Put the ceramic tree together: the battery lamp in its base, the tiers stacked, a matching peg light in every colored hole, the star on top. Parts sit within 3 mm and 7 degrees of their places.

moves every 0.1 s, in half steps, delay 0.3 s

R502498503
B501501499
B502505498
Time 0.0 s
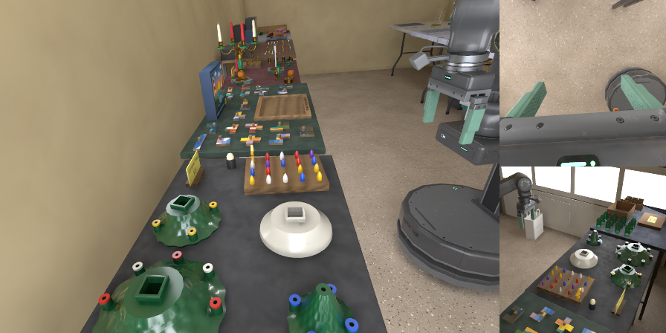C531 R601569389500600500493500600110e671530447

B505511496
B508517493
B511523491
B513528489
B515532487
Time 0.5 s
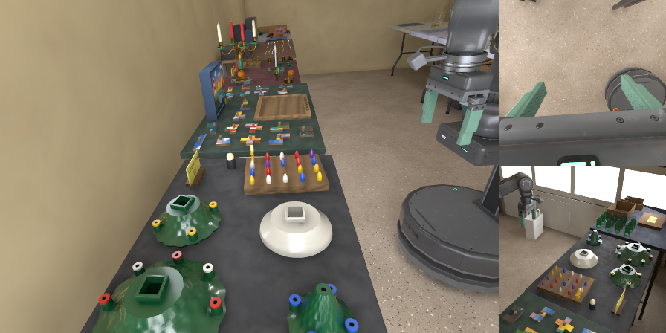C531 R598569387500600500494500600110e668530443

B517537485
B520541483
B522545481
R501498502 B524549480
B525553478
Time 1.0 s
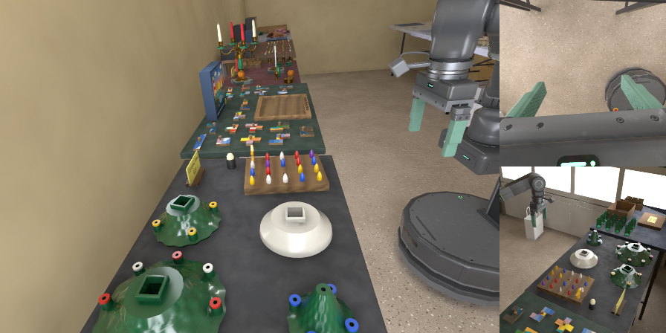C531 R583569376500600500499500600110e657530428

B527556477
B528559476
B529561475
B530562474
B531564474
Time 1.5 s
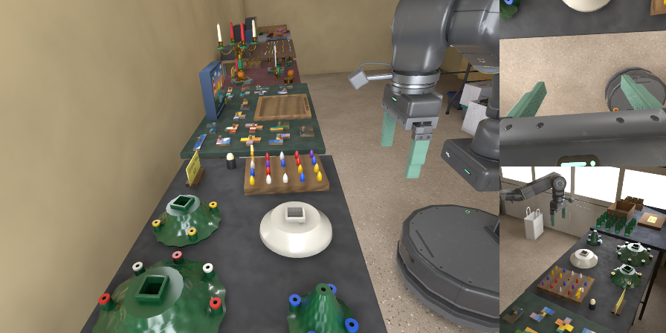C531 R559569360500600500508500600110e637531406

B532565473
B532566473
B532565473
B532565473
B531564473
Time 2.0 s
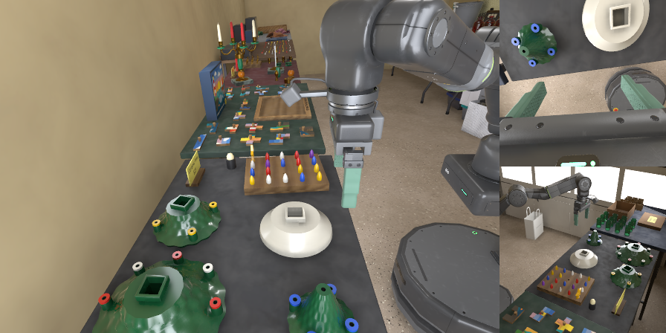C531 R528569344500600500518500598110e610530382

B531563474
B530561475
B529559476
B527556477
B525553478
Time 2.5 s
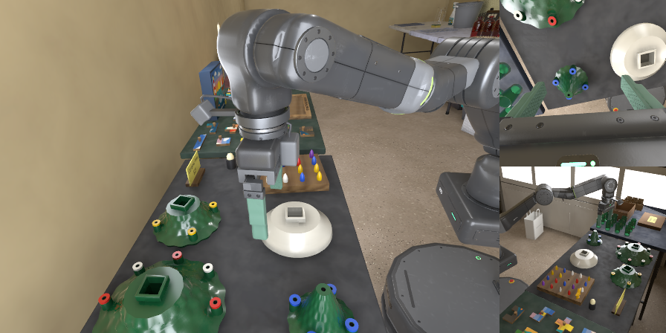C531 R499568332500600500527500596110e587530365

B524550479
B522546481
B520542483
B518538485
B515533486
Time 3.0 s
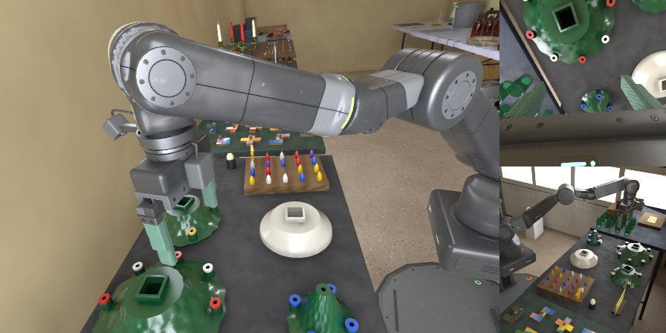C531 R469569323500600500535500593110e557530346

B513528488
B511523491
B508517493
B505512495
B503507497
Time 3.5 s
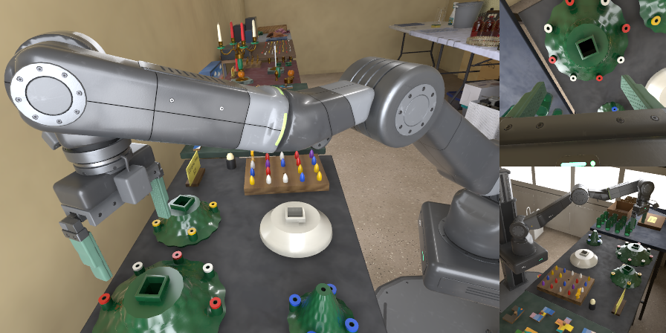C531 R454568320500600500540500592110e543530339

hold
hold
hold
hold
hold
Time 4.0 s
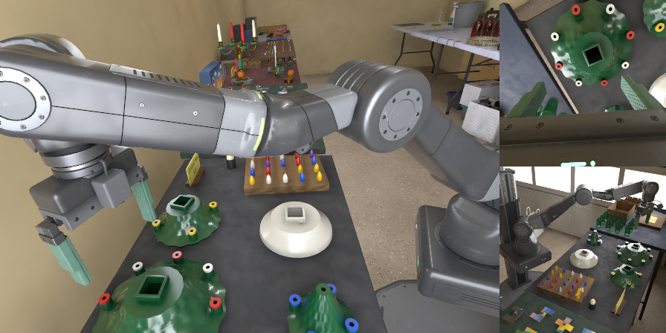C531 R449569319500600500541500591110e538530336

R508500530500500500460
R515502564500500500460
R519504591498498501460
R523510601
R523512610500498500500
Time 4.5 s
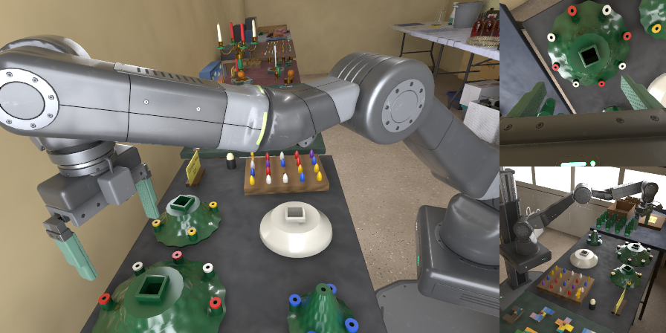C531 R450569325500600500541500591110e541524340

R523514610503498501460
R522516608501498502479
R524516607500498500500
R522514608
R522514608500498500500
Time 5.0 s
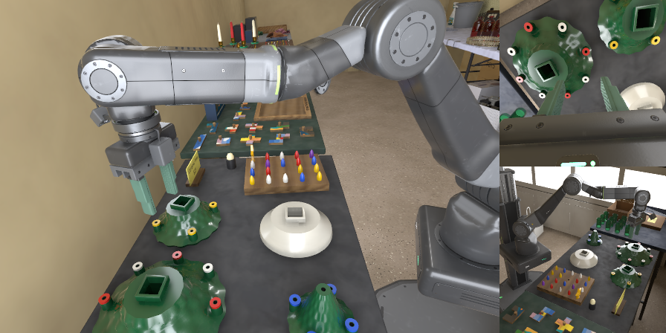C531 R455573351500600500539500592049e547513352

R522514608
R522514608502498499500
R523512610503496501500
R523510610
R523510610500498500500
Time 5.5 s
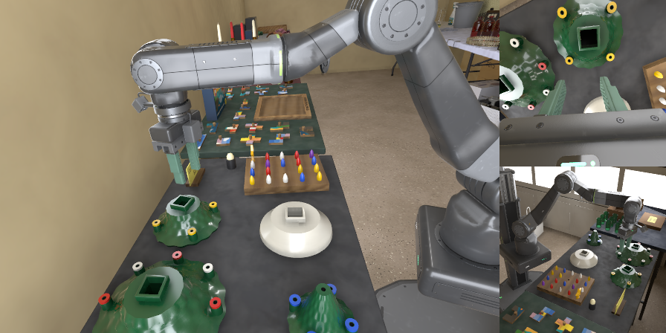C531 R461578384500600500537500593049e552507369

R522512608
R522512608500498500500
R522512608
R522514608500498500500
R521516606
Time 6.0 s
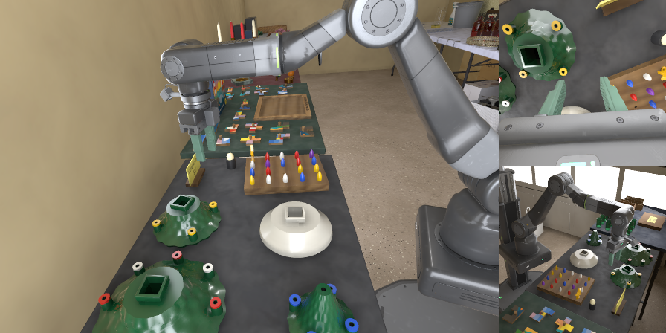C531 R466581411500600500535500594049e553506379

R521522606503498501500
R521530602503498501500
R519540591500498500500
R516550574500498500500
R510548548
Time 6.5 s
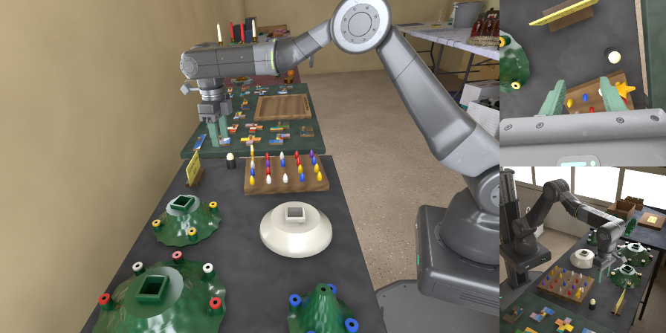C531 R472587443500600500533500594049e551512396

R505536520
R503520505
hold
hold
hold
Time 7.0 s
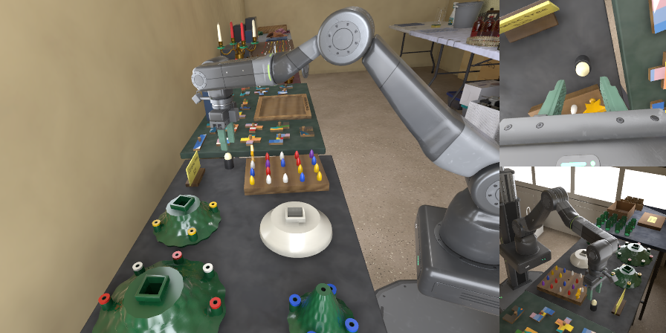C531 R474598454500600500532500595049e549517403

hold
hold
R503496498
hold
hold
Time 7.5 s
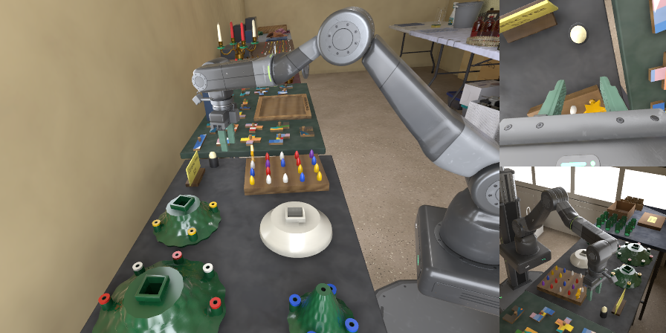C531 R475598454500600500532500595049e549517403

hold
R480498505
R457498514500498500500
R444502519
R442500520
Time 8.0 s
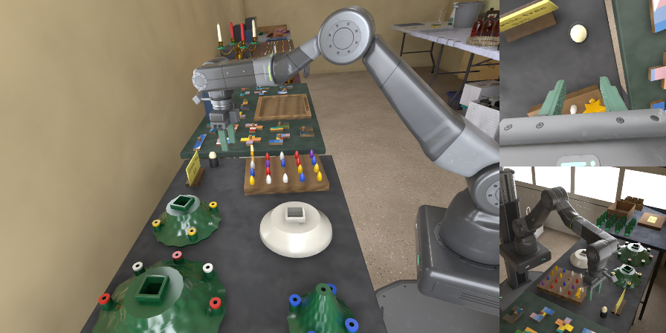C531 R473598455500600500532500595049e548519403

R455498515
R470498508
R486498504
hold
hold
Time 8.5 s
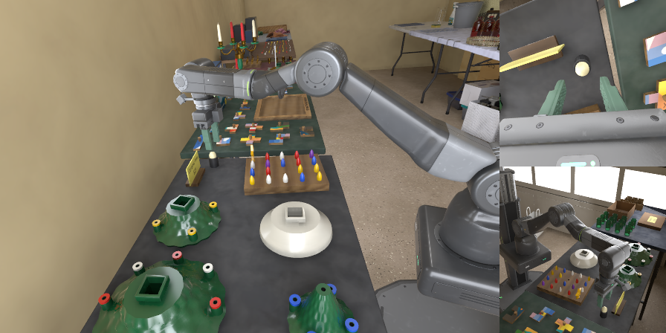C531 R460598459500600500532500595049e537535407

hold
R500516500
R500536500
R500548500
R502546499
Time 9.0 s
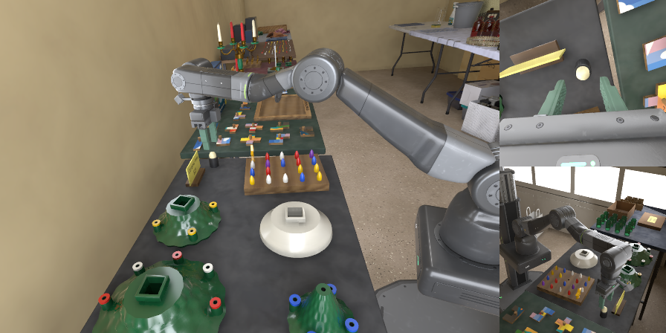C531 R459599459500600500532500595049e536537408

R502538499
R502526499
R503514501
hold
R502498499
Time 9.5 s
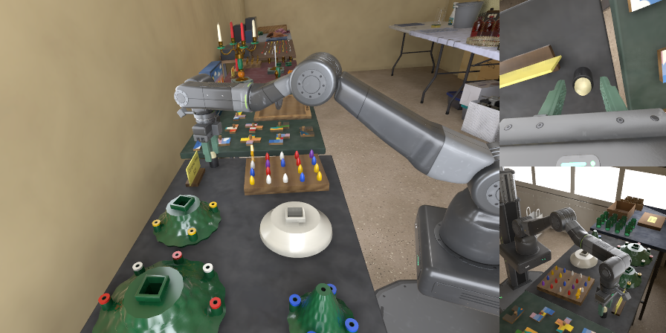C531 R459611459500600500532500595049e535539408

R502496499500500500460
R502498499500500500460
R502498499500500500460
hold
R502498499501500502469
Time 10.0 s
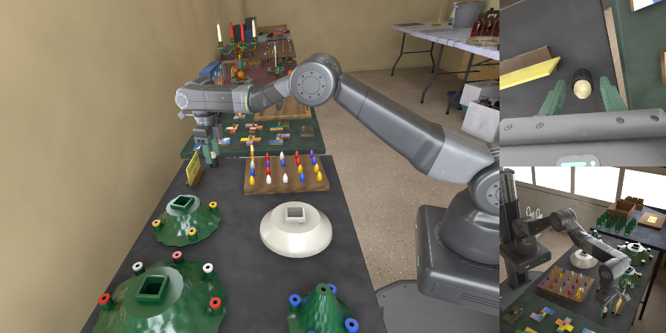C531 R459611460500600500532500595049e535539408

hold
hold
hold
hold
hold
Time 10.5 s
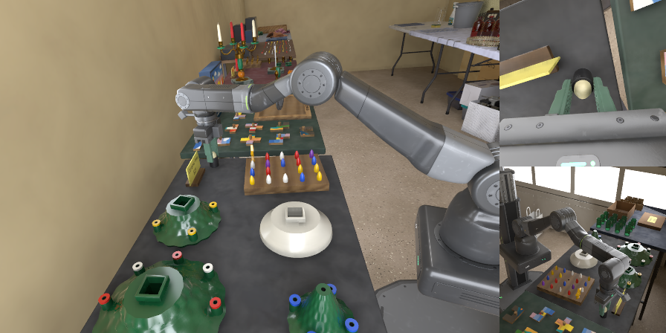C531 R459611460500600500532500595030e535538408

R504468495
R511438487
R523420465500498500500
R537422445
R548430427500496500500
R556444418
R558456414499498498500
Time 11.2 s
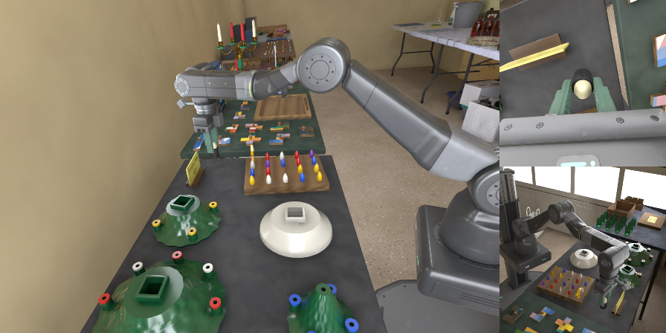C531 R463597453499600500531500595030e542526403

R560466413499496498500
R562474409
R564478408500498500500
R562482409500496500500
R562486409
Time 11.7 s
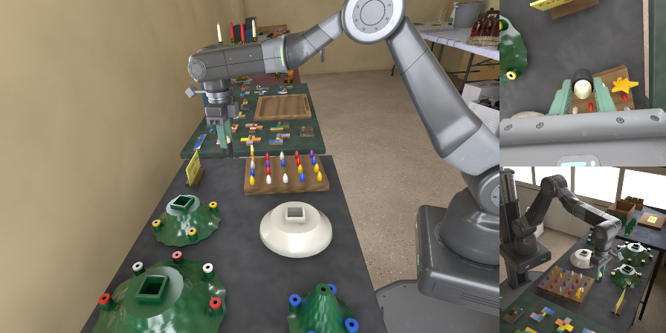C531 R479586429500600500528500596030e559503388

R563490407499498498500
R563490407499496498500
R564492408
R562496409498498501500
R562500409498496501500
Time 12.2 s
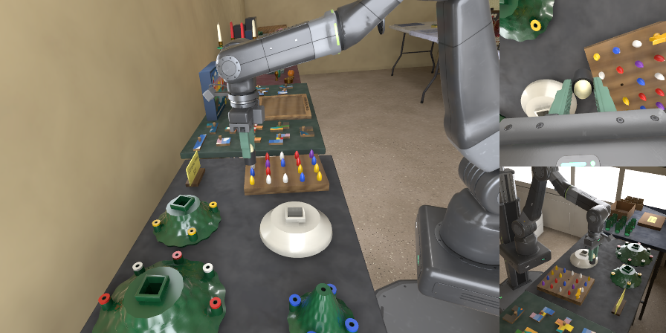C531 R495583407500600501525499597030e574492378

R562506409
R558518417499498498500
R550530428499498498500
R533536455
R516534479500498500500
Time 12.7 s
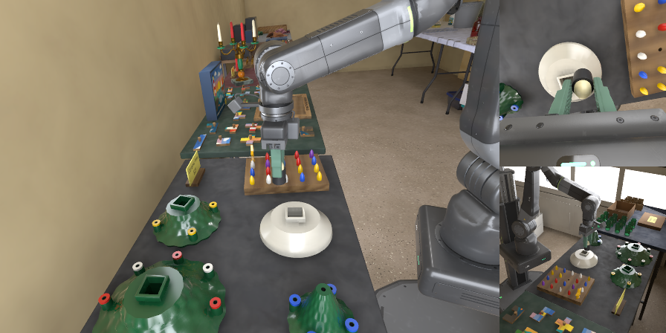C531 R511583382499600500522500597030e592484369

R506522494
R502506499
hold
hold
hold
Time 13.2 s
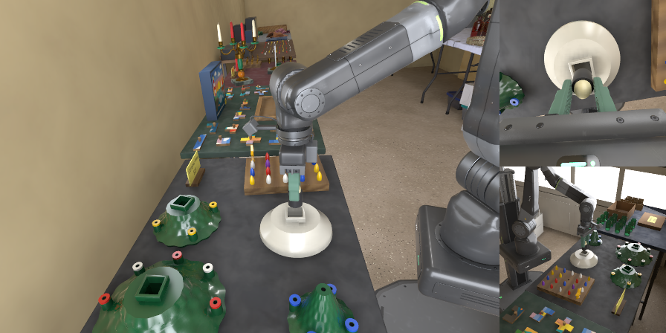C531 R517591373500600500521500598030e595483366

hold
R501500502
R502500503
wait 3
R500506500
R500512500
